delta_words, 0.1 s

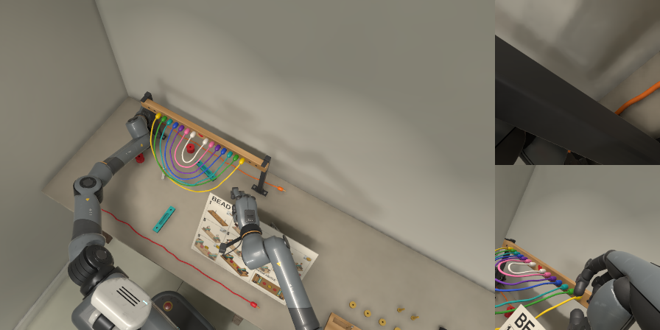R 35 1139 441, -27 78 57, 7 -57 82, 7, tips 17 30 107, 25 63 109, 6 44 75, -13 40 67. L -350 1461 967, -17 94 30, -28 25 -93, 7, tips 17 -30 107, 25 -63 109, 6 -44 75, -13 -40 67. Base. Camera 1465, 6 89 45, 100 -7 0

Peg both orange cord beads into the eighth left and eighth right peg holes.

R right 0t500500500i500500500m500500499r500500500 L down 2 open 1t500501501i500500500m500500500r500500500 B500500500
